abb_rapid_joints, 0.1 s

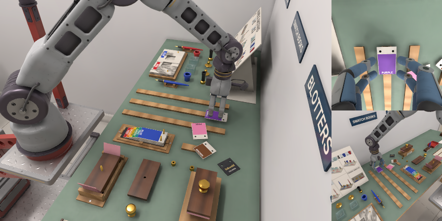R joints -30 40 91 1 48 120, 823 314 894, 0 1 -100, 1 -100 -1, 46, tips 18 -31 146, 18 31 147, -18 31 147, -18 -31 146. Torso joints 384. Base. Camera 845 -433 1498, -22 73 -65, 96 29 0
MoveAbsJ [-30.4,40.2,90.7,0.6,48.5,119.5], vmax, fine, tool0;
g_MoveTo 46.4;
Set_thumb [18.4,-30.9,146.2];
Set_index [18.4,31.5,146.5];
Set_middle [-18.4,31.3,146.6];
Set_ring [-18.4,-31.4,146.3];
Set_torso [384.0];
Set_base [0.0,0.0,0.0];

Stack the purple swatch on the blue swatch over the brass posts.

MoveAbsJ [-30.4,40.4,91.1,0.6,48.1,119.4], vmax, fine, tool0;
g_MoveTo 42.9;
Set_thumb [18.4,-30.9,147.2];
Set_index [18.4,30.5,146.5];
Set_middle [-18.4,30.3,146.6];
Set_ring [-18.4,-30.4,146.3];
